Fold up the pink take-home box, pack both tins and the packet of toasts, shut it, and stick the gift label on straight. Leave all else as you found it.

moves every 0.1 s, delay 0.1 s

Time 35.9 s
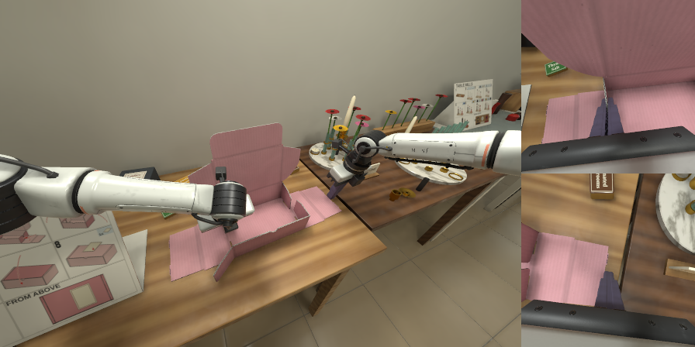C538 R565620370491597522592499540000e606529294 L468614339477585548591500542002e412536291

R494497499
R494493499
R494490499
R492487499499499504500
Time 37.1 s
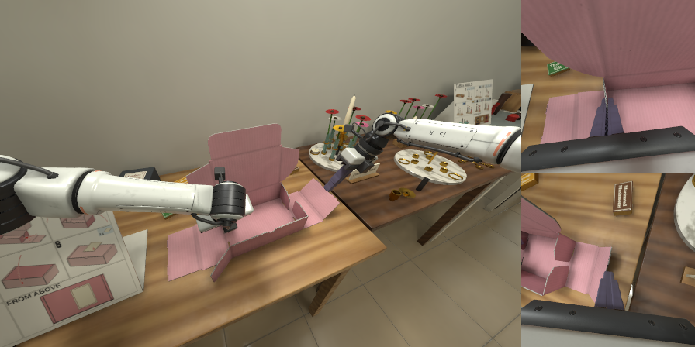C538 R557607367460591508583533545000e609532293 L467615339476585548590501544002e412536291

R486525496498499506500
R495519498498499505500
R499514499498499504500 L504504500
R498504499
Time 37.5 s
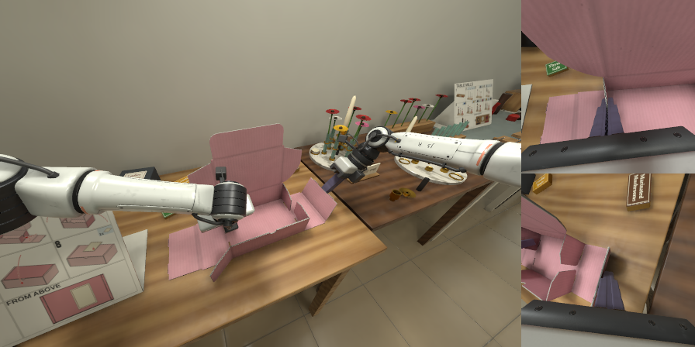C538 R550615364451587502578543546000e607537294 L468614339477585548591500542002e413536291

R495492498499499502500
R491480497499499503500 L501504499
R487474496498499504500e500488499
R481472493498498505500
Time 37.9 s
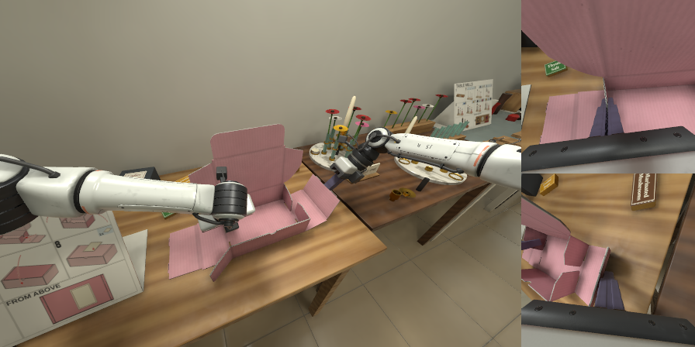C538 R548613362448585500576547546000e607538294 L468614339478585548591500542002e413536291

R475473489497498506500
R470480487497498506500
R471488487497498506540
R487500492497498506540
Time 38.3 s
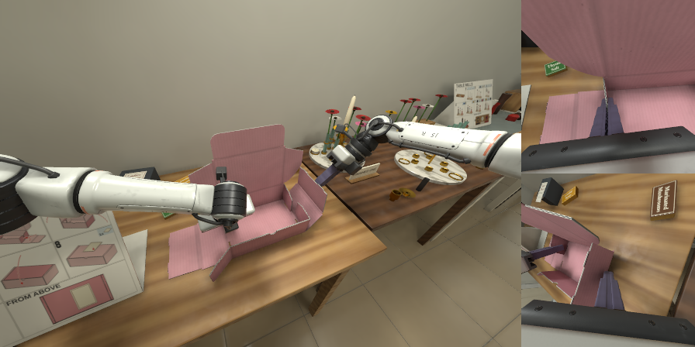C538 R538601359441581496571554546000e607534294 L468615339478585548591500542002e413536291

R506511499498499505540
R510512501499500503540
R505506501499500500530
hold
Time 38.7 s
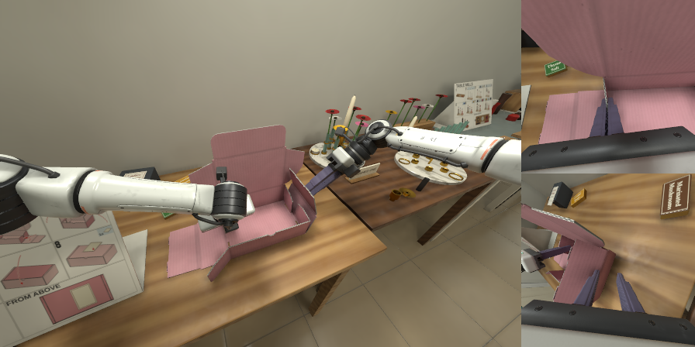C538 R536603357435576493566560545048e608537293 L468615339477585548591500542002e413536291

hold
hold
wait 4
R499500501
hold
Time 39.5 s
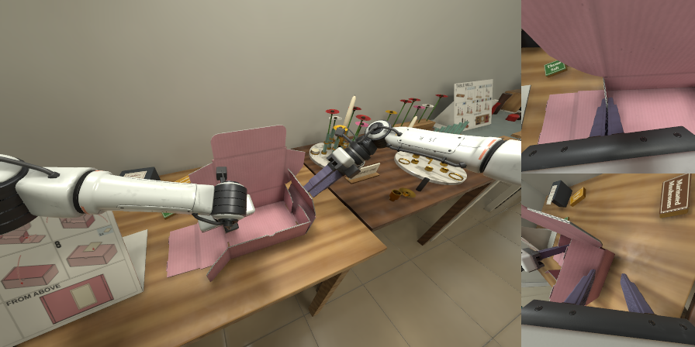C538 R537603357436577493566560545059e608537294 L468615339478585548591500542002e413536291

hold
hold
R485497486501505498500
R470493473502509496500
R464498473504509491500
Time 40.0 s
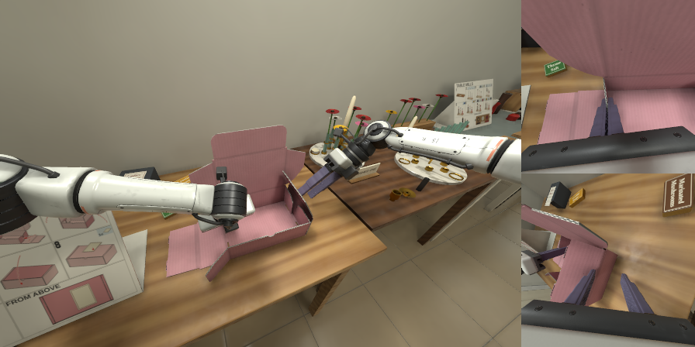C538 R532602353438578496570558542059e609535292 L468615339478585548591500542002e413536291

R464507483505506486500
R473515491506505480500e474471518
R487519497507506476488
R499518502508506477500
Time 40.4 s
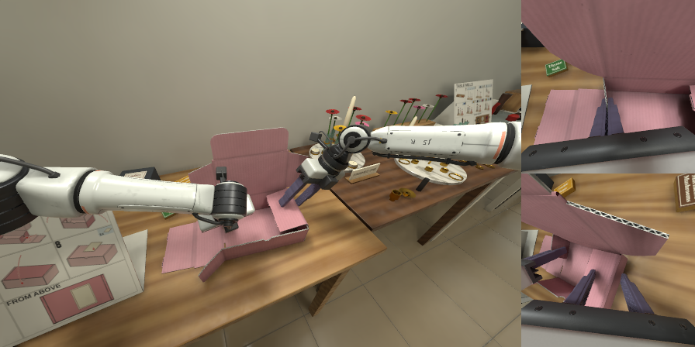C538 R520605347458590509585536539059e606526294 L468615339477585548591501542002e413536291

R505518505507505480472
R509515506506505484500
R511512506505504488460
R509508508506502492469e493502504
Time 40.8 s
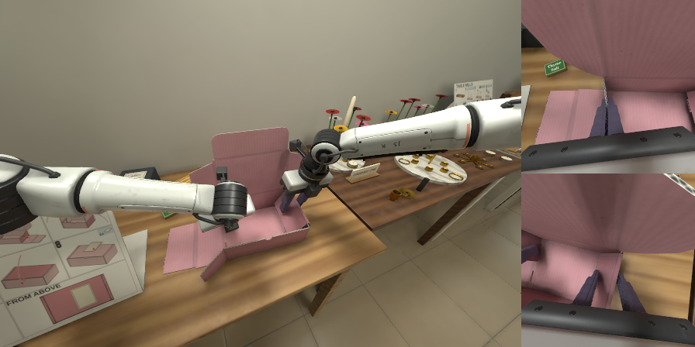C538 R522611348485597521594507534033e593517300 L468615339478585548591501542002e413536291

R504505508506501497490e500507502
R502505506504500499493
R502505503501500500493
R502504501500500500493
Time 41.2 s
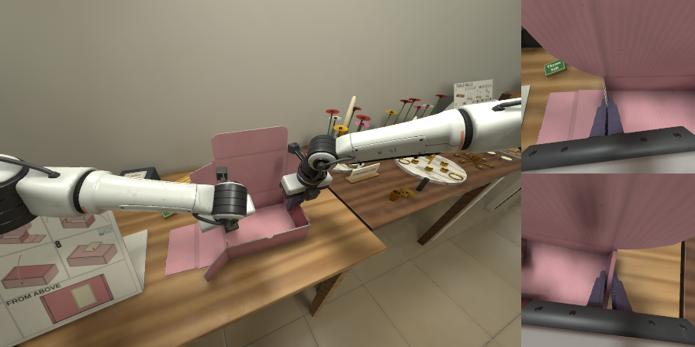C538 R524612351490596528595500532013e592517301 L468615339478585548591500541002e413536291

L500504499499500499520
R501503501499499499494 L500503499
R501503500499499499495 L501499497
R501503499499499500495 L505484489
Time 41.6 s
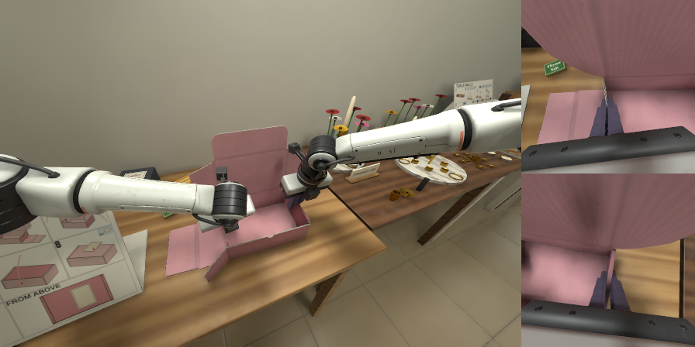C538 R524612351490596528595500531009e592518301 L468614338478585548591500541002e413536291

L510466481
L512457477
R501503498 L512459474499500500478e506475499
R506502495 L514470464498500499500e508481500
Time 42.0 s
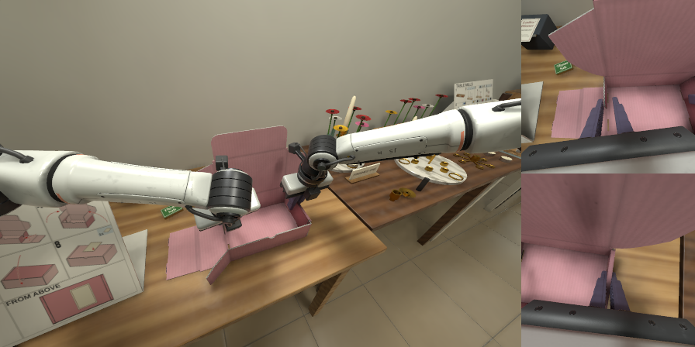C538 R525612351490596528595500532008e592518301 L472600330479585547591500541022e413530290

R513502492 L519483454495501497500e507490501
R520502490e522507489 L523496446485504491500e498501499
R524501489e527512486 L526503442476506486500
R522500489e524510486 L527504441473507484500
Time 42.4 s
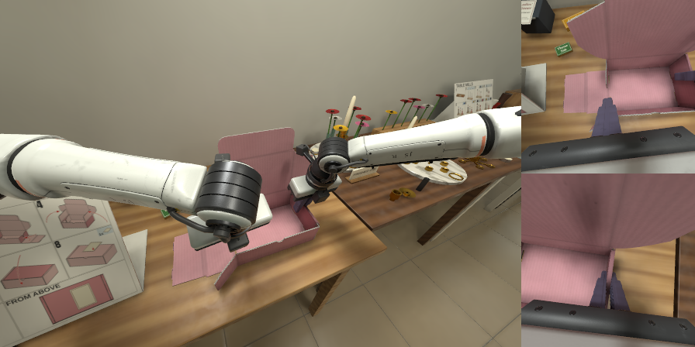C538 R531612348490596528595500532008e597518298 L481594309489593535593497538000e414525290

R517500492 L526504444476507485500
R509501496 L516502465485504491500
R503503499 L506501487
R500503499500500500500 L501501499498500499500
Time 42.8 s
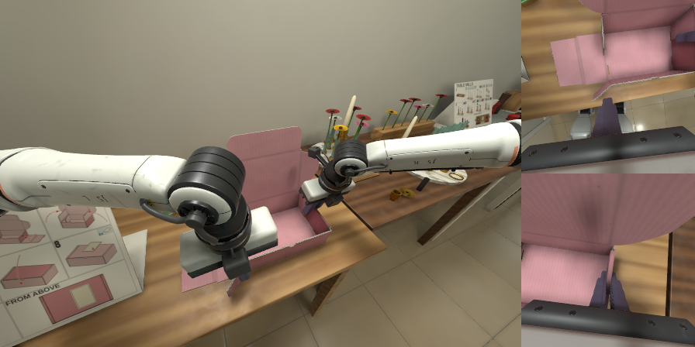C538 R537612345490596528595500532008e605521293 L489595290506599509594492532000e410532289

hold
hold
L501500500
L501503499
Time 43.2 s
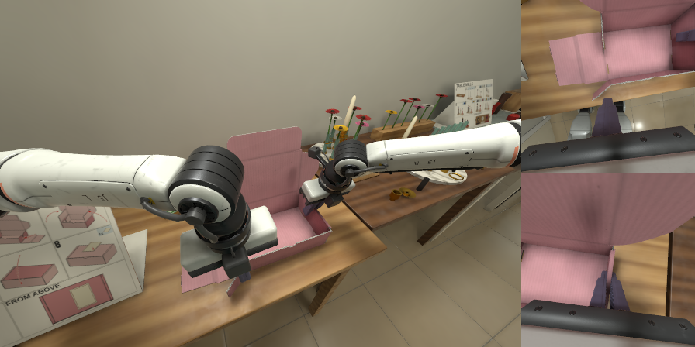C538 R537612345490596528595500532008e605521293 L489595290507599508594491532000e409532289

L501519498
L502536496
L502543494
L500541495500499500500
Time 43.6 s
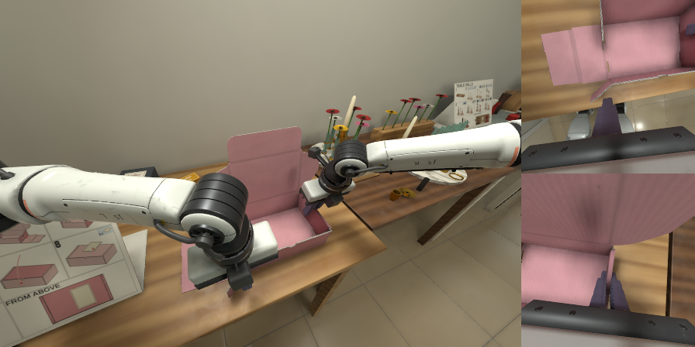C538 R537612345490596528595500532008e605521293 L489605289506600507594492532000e410537290

L488527502501499500500
L476512510503500500500
L471504519505500502500
L474501527507500503500
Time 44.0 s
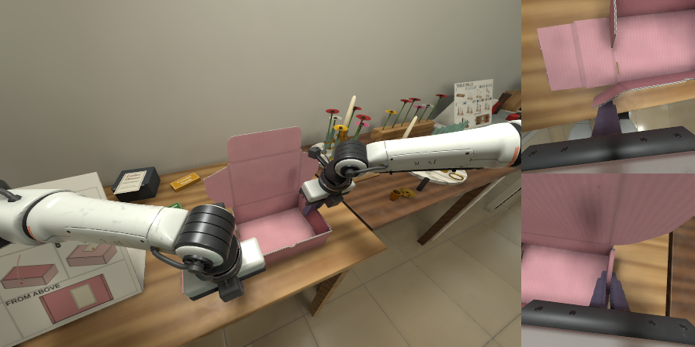C538 R537612345490596528595500533008e605521293 L483615291506599510594491533000e405543288

L483500533509500504500
L492500535510500504500
L504500535508500503500
L513500532506500502500e520495510
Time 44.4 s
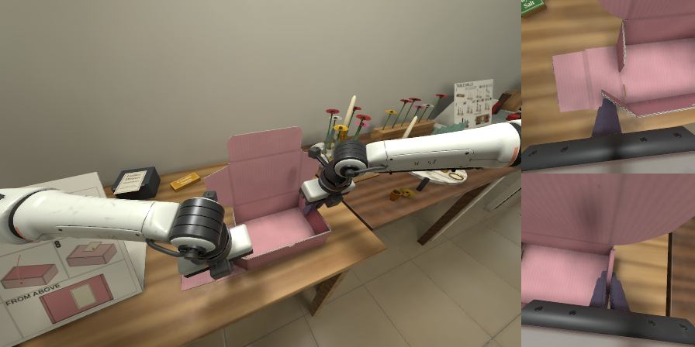C538 R537612345491596528595500531008e605521293 L477615305501597523595492531000e401542286

L520500525
L524499517499500499500
L525499510496500498500
L525500505495500498500
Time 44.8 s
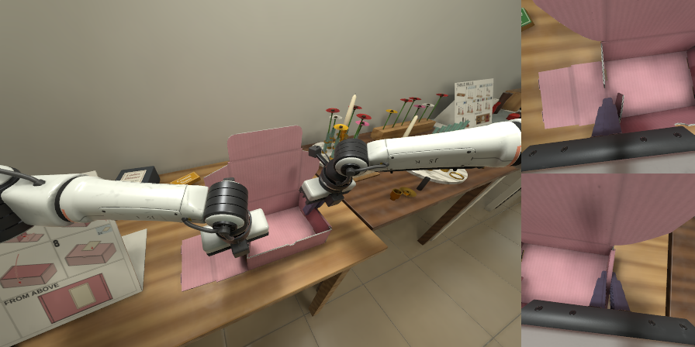C538 R537611345490596528595500532008e605521293 L486614315500597524595492531000e410540290

L524501499494500497500
R500503500 L521501495493500497500
L517500493494500497500
L513499494495500498500
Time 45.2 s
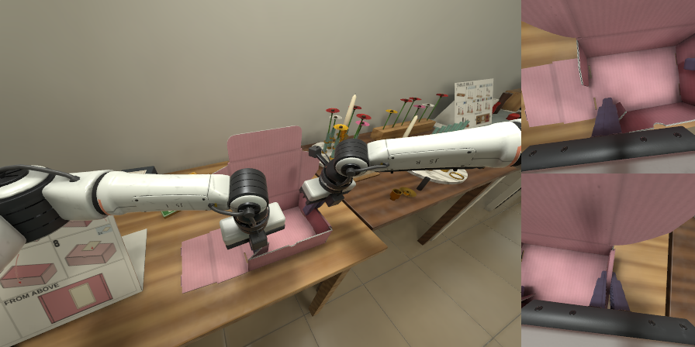C538 R537611345490596528594500533008e605521293 L495615314504599515594491532000e418542292

L508500495496500499500
L503497497499500500500
L496475503503500501500
L489451506506500502500
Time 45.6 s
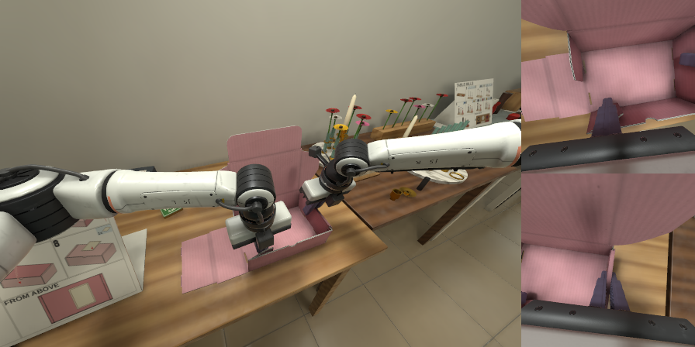C538 R537611345490595528594500533008e605521293 L498613312505599512594492532000e421542293

L480445502506499502500
L471455495504499503500
R500503500499499500500 L456476489502498505500
R500503500499498500500 L444494484502496505500
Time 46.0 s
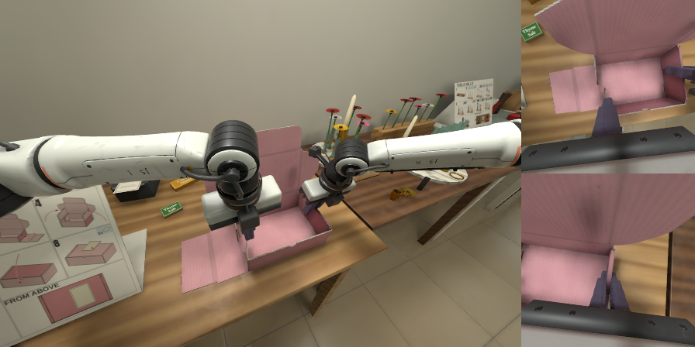C538 R537611345490595528594500533008e605521293 L488592312501598520594492533000e414531291

R500503500499497499500 L438504482501496505500
R500503499499497500500 L437507482501496506500e454499473
R500503499499497500500 L441516483500497505500e454504469
R500503499499497499500 L446527485500498503500
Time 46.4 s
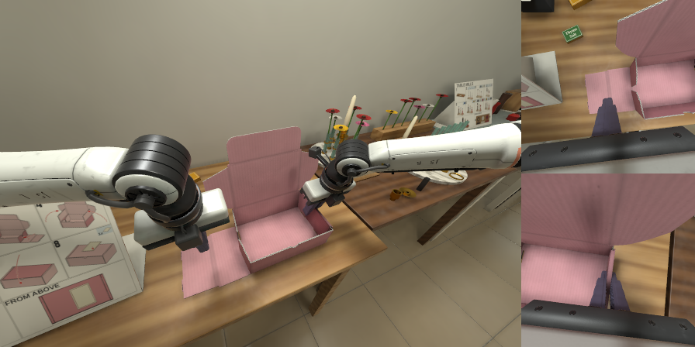C538 R537612345489595528593500536008e606522293 L462594304493597523593498538000e394530281

L451539489
L458541492
L475527495
L492509498
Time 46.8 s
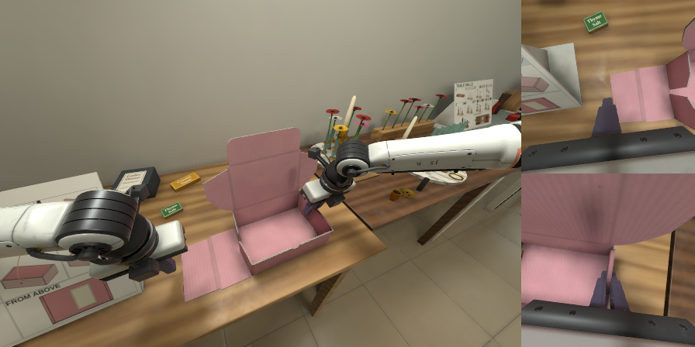C538 R537612345489595528593500538008e606521293 L442609300491597522592500539000e377538266

L500501500
hold
hold
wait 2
L500500501
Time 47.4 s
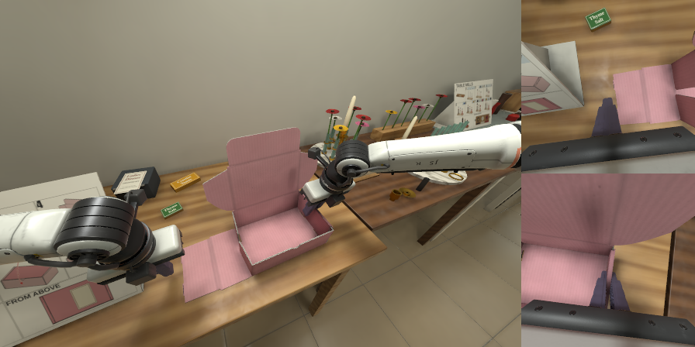C538 R537612345489595528593500538008e606521293 L441610300491597522592500539000e376539264

hold
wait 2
L502513501
L503525502
L502526502
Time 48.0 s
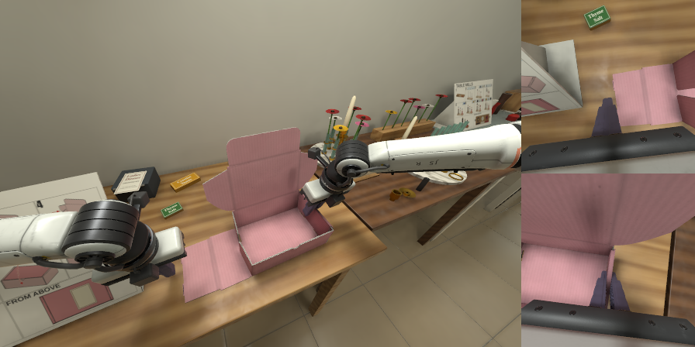C538 R537612345489595528593500538008e606521293 L442614300491597522592500539000e376540264

L503519502
L506510503e506502507
L509503504
L511502505
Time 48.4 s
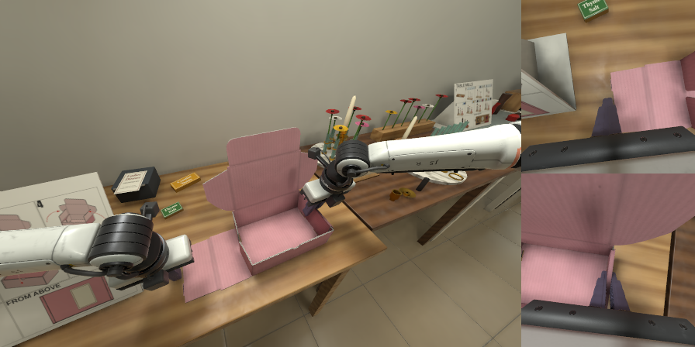C538 R537612345489595528593500538008e606521293 L443620301490597522592500539000e378544267

L511502505
L510501505
R499503499 L509501505501501498500
L508499504
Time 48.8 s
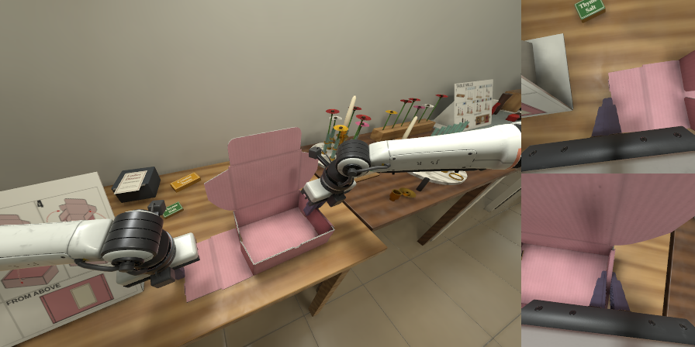C538 R537612346489595528592500538008e606521293 L445620302489597521592502539000e381544270

L507497504
R496503497 L506493504
L506489504
L508486504503501495500
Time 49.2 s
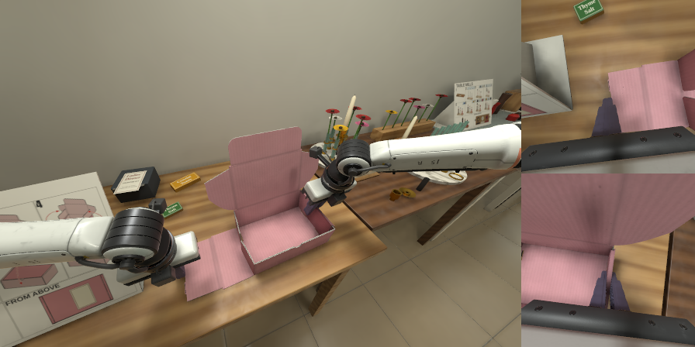C538 R538612346489595528593500538008e606521292 L446618302489597521592503539000e381543270

L509484505504502492500
L512483506506503487500
L515483508507504483500
R495503497 L520486510508505481500
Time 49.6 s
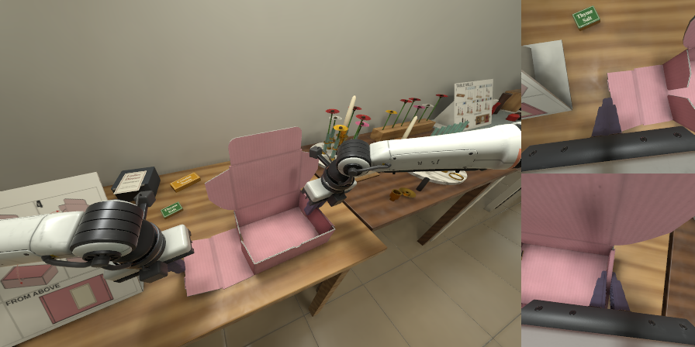C538 R538612346489595528593500538008e606522292 L448612303500597526593490536000e377541266

L524490512509505481500
L525498512508504485500
L524502511506503488500
L517510508504502491500e500508497
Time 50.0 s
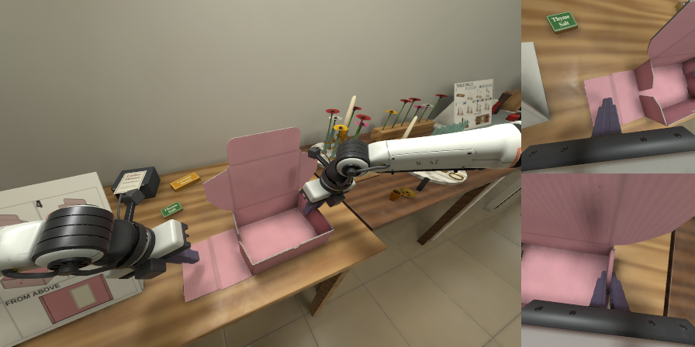C538 R537612345489595528593500538008e606521293 L457609307525590535589465528000e371544256

L509518504502501494500
L502519501501501496500
L500514500501501498500
L501503501502501498500
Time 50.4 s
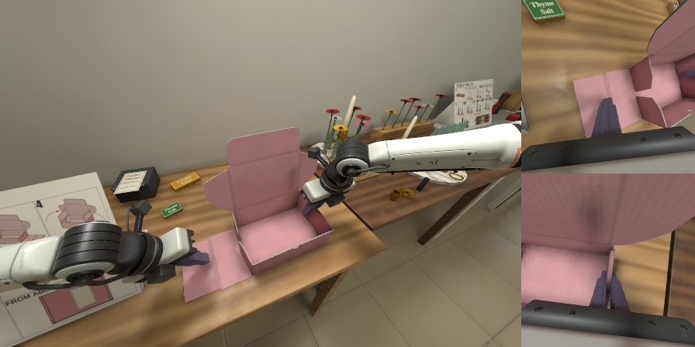C538 R537612345489595528593500538008e606521293 L461616309533587537587457525000e370548255

L504492503
L508481504501500497500
L512474506501501496500
L518472508502502495500
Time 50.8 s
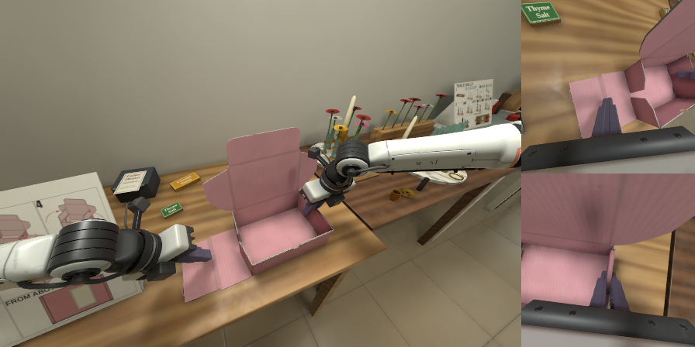C538 R537612345489595528592500538008e606521293 L463611310537585538585453524000e370548254

L525474511503502494500
L530480513503501493500e512497519
L529488513502501494540e512500519
L512500504502502495540e501504501
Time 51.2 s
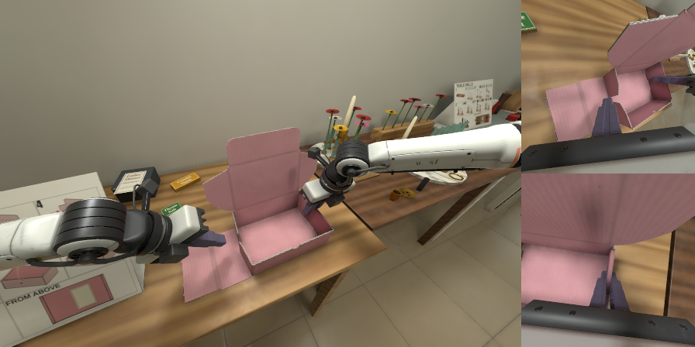C538 R537612345489595528592500538008e606521293 L474601314545580540581445520000e373546260

L495508494502502495540
L491508493502500497540
L496503498501500499540
L500501500500500500528
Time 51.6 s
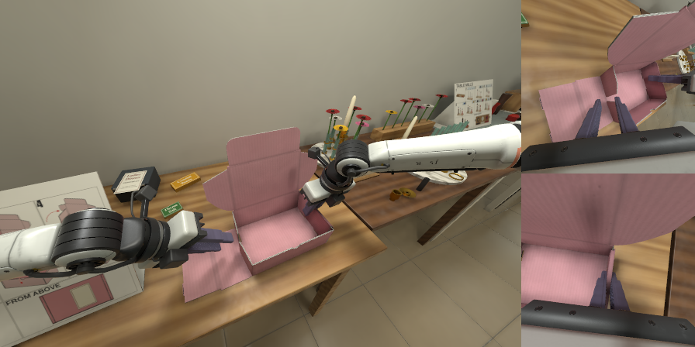C538 R537612345489595528592500538008e606521293 L474603313549576542578440517043e372548257

hold
hold
hold
L481501493495498510460
L462502486491495520460
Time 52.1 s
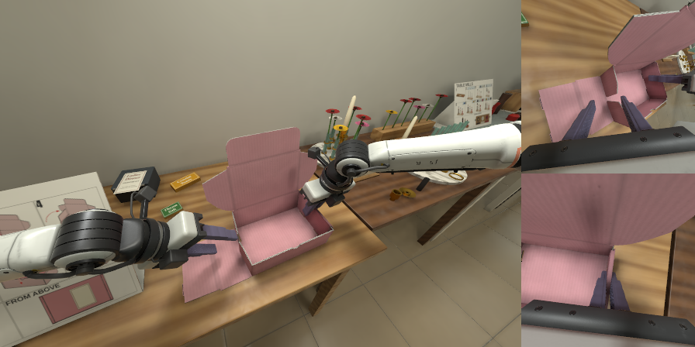C538 R536612345489595527592500538008e606521293 L474603313549576542578440517060e371548257

L454501482490493524460
R500503500499500500500 L453501481489493525500e507477513
Re499500501 L455501481488493527460e514477521
L458503483488493527466e518483525
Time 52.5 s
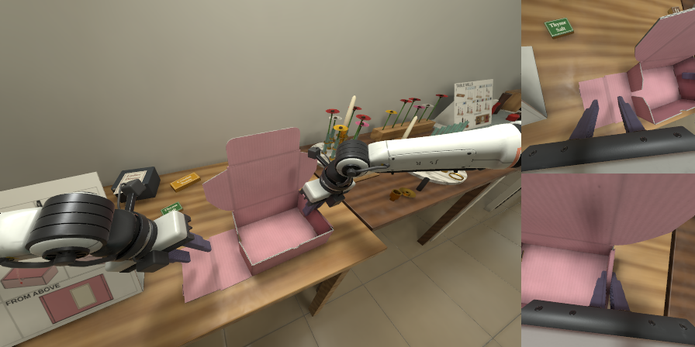C538 R537612345489595527592500538008e606521293 L456603306519593533591471531034e373540260

L467514487492495519500e510495514
L478525491496497508500
L489531495
L498530499
